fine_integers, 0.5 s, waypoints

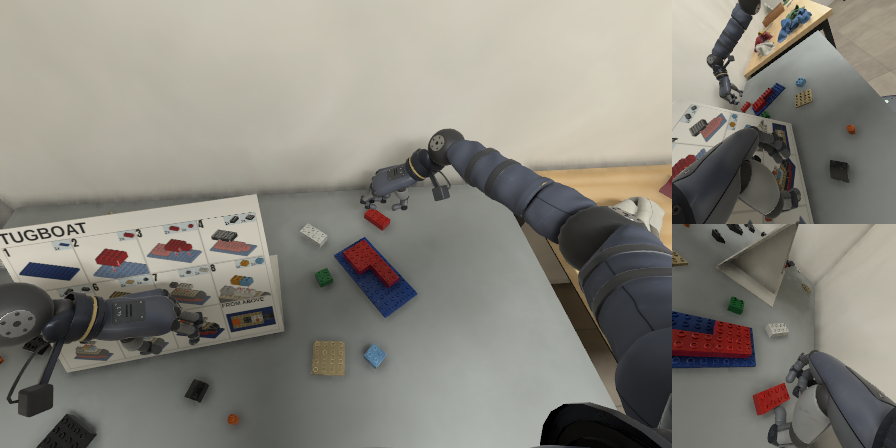R 615 -197 56, 5 -1 -100, 17 98 0, 22, tips 16 21 106, 17 72 108, 6 43 74, -10 41 66, -22 39 59. L 329 242 113, 0 0 -100, -27 96 0, 43, tips 15 -17 124, 24 -75 125, 6 -76 126, -10 -40 66, -21 -39 60. Base. Camera 124 -10 666, 60 -8 -79, -13 -99 0
61466,-19651,5611,2682,30818,-35,2226,1624,2066,10647,1658,7238,10753,606,4345,7392,-978,4065,6605,-2173,3872,5919,32860,24236,11290,-4198,31092,-16,4339,1505,-1742,12401,2375,-7549,12487,590,-7613,12561,-1004,-4010,6596,-2123,-3861,5962,0,0,0

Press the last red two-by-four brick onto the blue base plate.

61518,-19727,4188,2069,31352,10,2190,1643,2070,10581,1627,7271,10715,647,4345,7460,-986,4000,6593,-2134,3961,5855,32861,24247,11284,-4127,31130,-25,4267,1522,-1708,12402,2373,-7553,12484,587,-7607,12564,-1009,-4000,6597,-2090,-3866,5968,-1,0,-3
